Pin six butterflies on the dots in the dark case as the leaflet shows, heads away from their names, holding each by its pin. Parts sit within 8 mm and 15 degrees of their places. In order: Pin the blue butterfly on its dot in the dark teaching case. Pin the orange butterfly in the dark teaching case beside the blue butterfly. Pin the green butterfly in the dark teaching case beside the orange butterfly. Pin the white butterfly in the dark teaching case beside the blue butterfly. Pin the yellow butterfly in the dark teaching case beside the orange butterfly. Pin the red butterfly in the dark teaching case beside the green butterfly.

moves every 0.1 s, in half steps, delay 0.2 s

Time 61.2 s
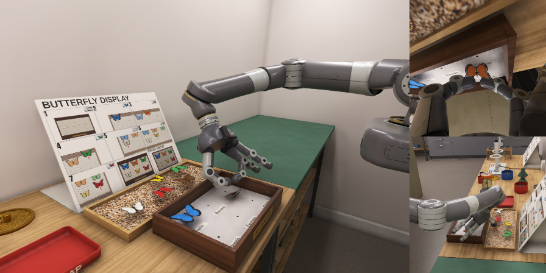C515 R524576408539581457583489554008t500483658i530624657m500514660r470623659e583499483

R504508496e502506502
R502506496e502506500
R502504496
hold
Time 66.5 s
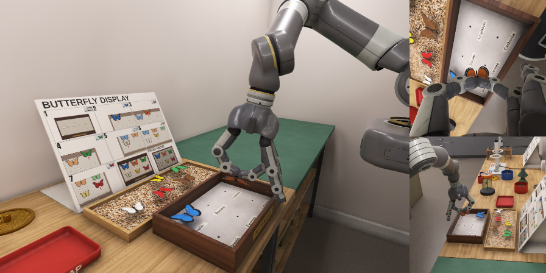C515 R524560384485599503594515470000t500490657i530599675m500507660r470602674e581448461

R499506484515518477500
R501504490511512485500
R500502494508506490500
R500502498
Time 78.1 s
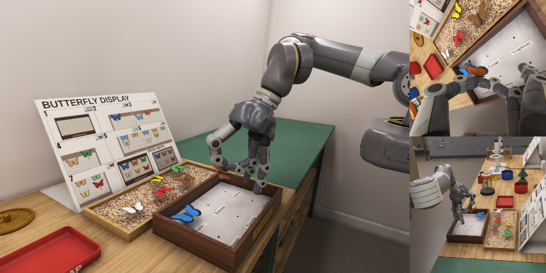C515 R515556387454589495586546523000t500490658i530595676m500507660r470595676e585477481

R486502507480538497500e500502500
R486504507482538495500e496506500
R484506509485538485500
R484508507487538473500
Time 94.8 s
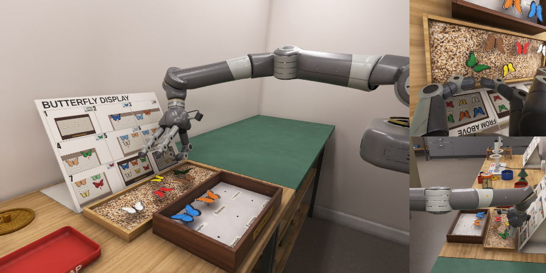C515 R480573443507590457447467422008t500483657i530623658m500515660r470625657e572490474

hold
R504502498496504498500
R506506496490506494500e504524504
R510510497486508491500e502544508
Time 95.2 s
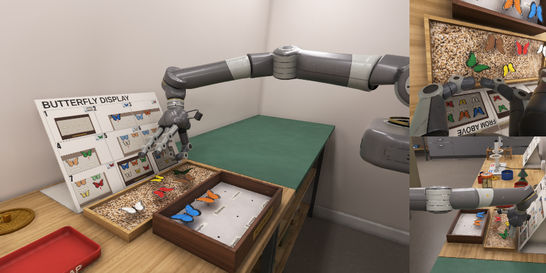C515 R480573443507590458447467422008t500483657i530625657m500515660r470625657e572490473

R512512495485508489500e502558508
R512510495483510487500e502558504
R512512495485510487500e504558502
R510512495488506491500e500542500
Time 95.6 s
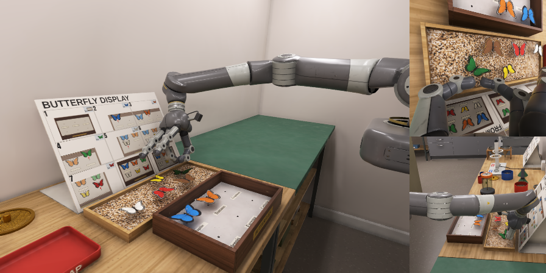C515 R482575442510586449441464428008t500483657i530625657m500515660r470625657e573498475

R506512494492504494500e498528496
R504512490
R502514490
R502508494
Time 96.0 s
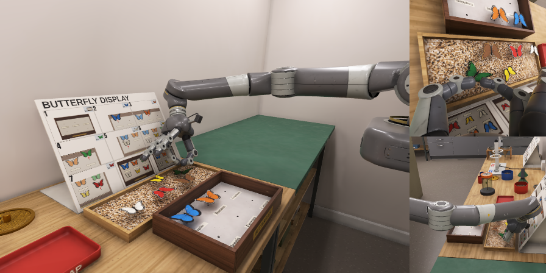C515 R484577441513580441434462435008t500483657i530625657m500515660r470625657e573507475

R502504494
R500504496
hold
hold
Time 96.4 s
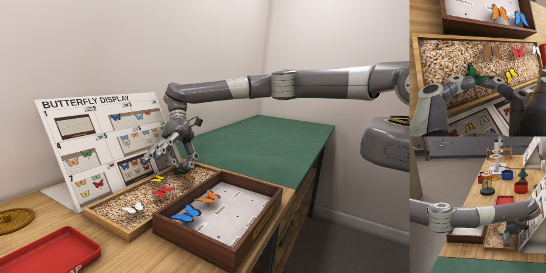C515 R485579439513580441434463435008t500483657i530625657m500515660r470625657e574509475

hold
Rt500505500m500495500
hold
hold
Rt500504500m500495500
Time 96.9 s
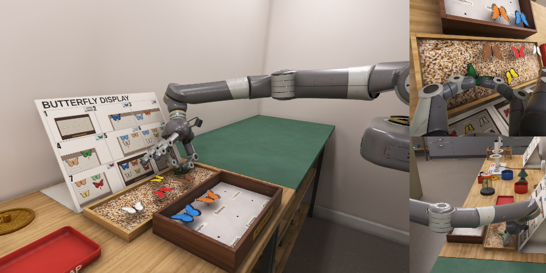C515 R485580439513580441434463435005t500485657i530625657m500513660r470625657e573509475

Rt500503500
Rt500501500m500499500
Rt500501499i500498502m500496498r500498502
Rt500503497i500493506m500492495r500493506
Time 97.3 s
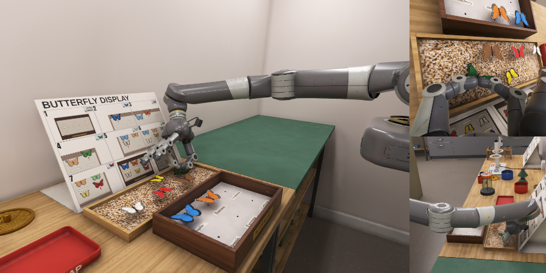C515 R485579439513580441434463435000t500489658i530625657m500508660r470625657e573509475

Rt500505497m500490494
Rt500502498i500492506m500496497r500492506
R500500500t500503499i500492506m500495498r500492506
Rt500504498i500492506m500494497r500492506
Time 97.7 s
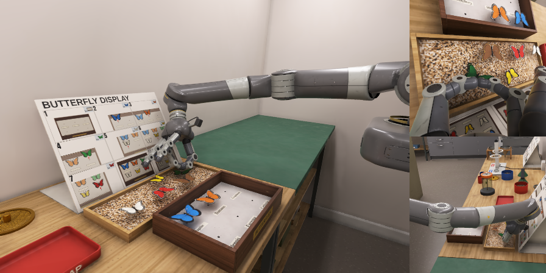C515 R485579439513580441434463435000t500489657i530619662m500507659r470619662e573509475

R500498500i500492505r500492505
Rt500505498i500492505m500492496r500492505
Rt500505497i500492505r500493504
Rt500506497i500492505m500491495r500492505
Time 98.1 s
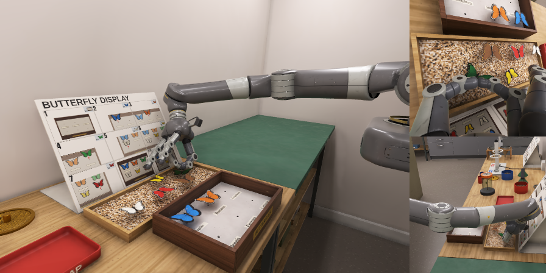C515 R485579439513580441434463435000t500489657i530609668m500507659r470609669e573509475

R500498502t500507496i500492504m500490494r500492504
hold
Ri500495502r500495502
Ri500496502r500496502
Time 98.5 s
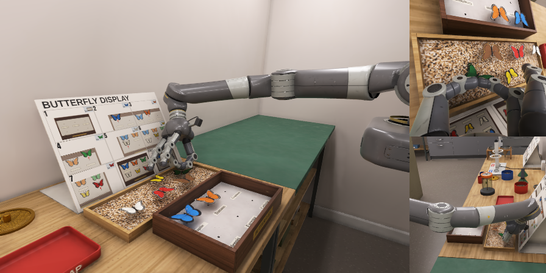C515 R485579439513580441434463435000t500490657i530600674m500507660r470600674e573509475

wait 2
R500498500
R500496500
R500490500
R502484500
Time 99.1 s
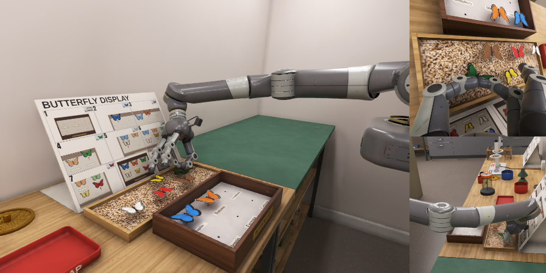C515 R485579439513580441434463435000t500490657i530595676m500507660r470595676e573509475

R502474500
R500468500e506494504
R502470498500496506500
R504476496499490510500
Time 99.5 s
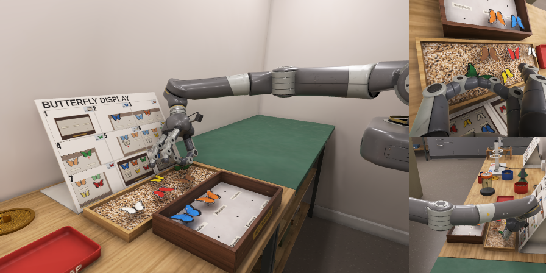C515 R485574439513580441434463435000t500490657i530595676m500507660r470595676e574506476

R508476496503482520500
R512480493505474528500
R517480489506468536500
R519480487508462540500e546510532
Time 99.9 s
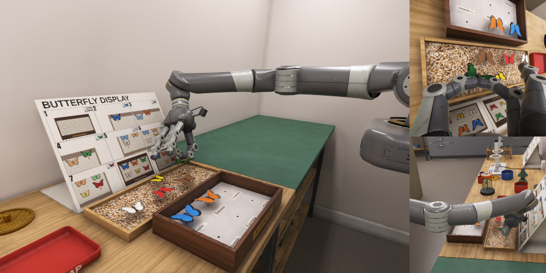C515 R486569438509582443446457428000t500490657i530595676m500507660r470595676e577505479

R519482487512460545500e550518533
R519484487514460547500e553528531
R521484487516460547500e555530529
R519484487518460547500e555532525
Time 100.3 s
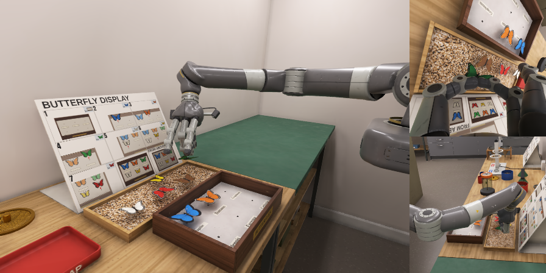C515 R490565436497587451484451414000t500490657i530595676m500507660r470595676e587506486

R519486487520458545500e547536518
R519488487524458543500e547544514
R521490487526460541500
R521490487526460539500
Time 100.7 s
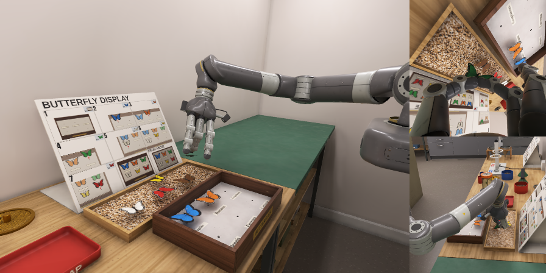C515 R494562433480590460528467410000t500490657i530595676m500507660r470595676e599514491

R519492487524456533500e530534504
R519494487525456527500e516528499
R517494489527456519500e508514500
R519492487527454515500e498506498
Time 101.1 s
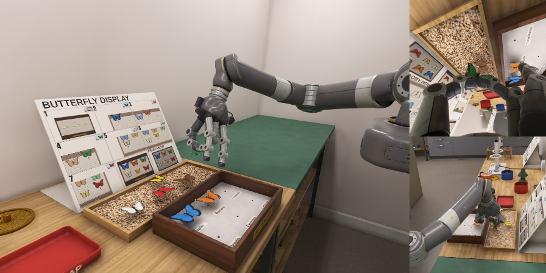C515 R498560430466589469562496421000t500490657i530595676m500507660r470595676e607522493

R519494487525454511500e494498498
R519496487525454511500e498498500
R519496487525454511500e498498500
R519496489526454509500e492496498
